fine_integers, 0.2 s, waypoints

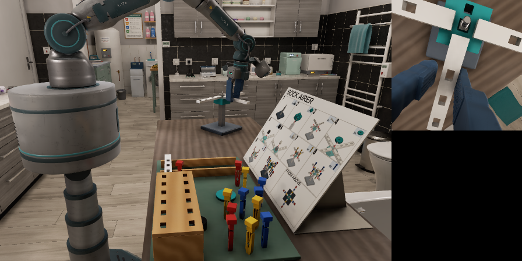R 706 -45 166, -4 14 -99, 97 24 0, 29. Base. Camera -20 -1060 413, 43 85 -31, 89 -46 -1
70620,-4526,16559,-18588,-23813,-1359,2892,0,0,0

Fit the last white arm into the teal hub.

70722,-4439,18510,-18596,-23816,-1364,2892,-5,-2,-1
